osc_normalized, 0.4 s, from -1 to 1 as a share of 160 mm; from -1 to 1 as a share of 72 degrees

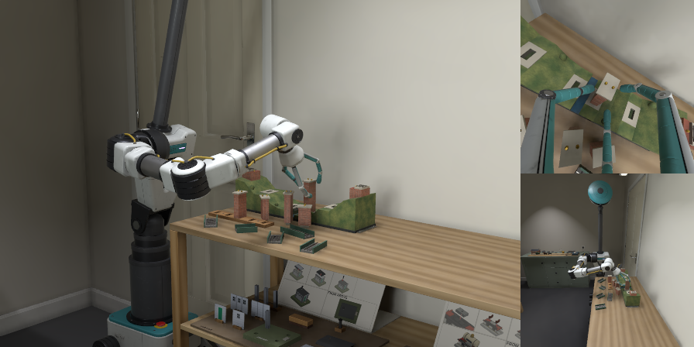R 538 233 914, 3 66 -75, 100 -5 -1, 58, tips 0 -35 200, 30 18 200, -31 18 199. Camera 1770 -1703 1390, -59 79 -18, 80 60 0

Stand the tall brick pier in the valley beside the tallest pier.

[-0.005, -0.429, 0.061, 0.024, 0.001, 0.175, 0.34, 0.000, 0.000, 0.000, 0.000, 0.000, 0.000, 0.000, 0.000, 0.000]
